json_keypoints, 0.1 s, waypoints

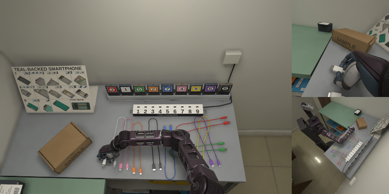R 568 -217 25, 1 54 -84, 100 -2 0, 5, tips 15 26 90, 15 51 92, 5 36 56, -8 34 51, -18 33 46. Base. Camera 160 25 1240, 23 -47 -85, -95 -31 -8
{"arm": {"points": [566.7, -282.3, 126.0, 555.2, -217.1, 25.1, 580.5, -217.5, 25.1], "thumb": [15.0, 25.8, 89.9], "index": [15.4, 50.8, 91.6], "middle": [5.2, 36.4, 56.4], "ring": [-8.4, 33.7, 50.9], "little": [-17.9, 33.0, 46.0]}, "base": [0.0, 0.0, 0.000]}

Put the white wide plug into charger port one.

{"arm": {"points": [544.8, -299.3, 156.6, 538.5, -255.1, 44.7, 558.5, -255.0, 45.4], "thumb": [15.4, 28.6, 89.0], "index": [15.3, 48.5, 90.3], "middle": [5.2, 37.4, 55.4], "ring": [-8.5, 33.9, 50.6], "little": [-17.9, 34.0, 45.0]}}
